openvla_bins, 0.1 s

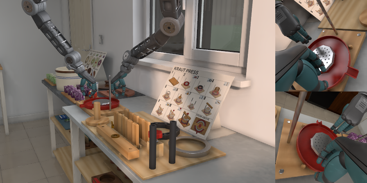R -103 16 1600, 19 95 24, -98 17 12, 20, tips 15 30 124, 23 65 125, 6 65 125, -10 40 66. L -294 15 1609, -14 95 28, -99 -15 0, 21, tips 15 -29 124, 24 -65 125, 6 -65 125, -10 -40 66. Base. Camera 466, 0 -97 -22

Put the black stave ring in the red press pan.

131 124 128 130 133 133 54 128 128 128 128 128 128 128 128 128 128 128 128 136 127 127 128 126 127 95 128 132 128 128 124 128 128 124 128 128 128 128 128 128 128
